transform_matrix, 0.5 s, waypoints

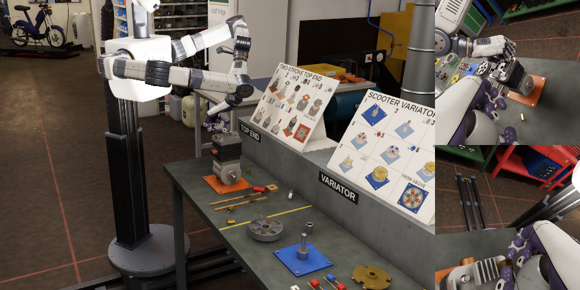R 534 -144 217, 0 0 -100, -98 -22 0, 2, tips 18 34 106, 19 58 108, 6 44 70, -10 40 62, -21 40 56. L 479 97 323, 0 0 -100, -31 95 0, 15, tips 17 -26 106, 17 -68 107, 6 -43 74, -10 -40 66, -22 -40 59. Base. Camera 1370 -1501 787, -49 79 -36, 85 52 -1
right matrix: 0.217 -0.976 -0.003 0.534 -0.976 -0.217 0.000 -0.144 -0.001 0.003 -1.000 0.217; gripper: 0.002; thumb: 0.018 0.034 0.106; index: 0.019 0.058 0.108; middle: 0.006 0.044 0.070; ring: -0.010 0.040 0.062; little: -0.021 0.040 0.056
left matrix: -0.950 -0.312 -0.001 0.479 -0.312 0.950 0.002 0.097 0.001 0.002 -1.000 0.323; gripper: 0.015; thumb: 0.017 -0.026 0.106; index: 0.017 -0.068 0.107; middle: 0.006 -0.043 0.074; ring: -0.010 -0.040 0.066; little: -0.022 -0.040 0.059
base: 0.000 0.000 0.000

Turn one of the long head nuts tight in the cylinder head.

right matrix: -0.846 -0.533 0.004 0.538 -0.533 0.846 -0.001 -0.146 -0.003 -0.003 -1.000 0.215; gripper: 0.000; thumb: 0.019 0.042 0.102; index: 0.020 0.048 0.103; middle: 0.006 0.044 0.065; ring: -0.010 0.041 0.058; little: -0.021 0.041 0.053
left matrix: -0.950 -0.312 -0.002 0.480 -0.312 0.950 0.003 0.097 0.001 0.003 -1.000 0.323; little: -0.021 -0.040 0.059
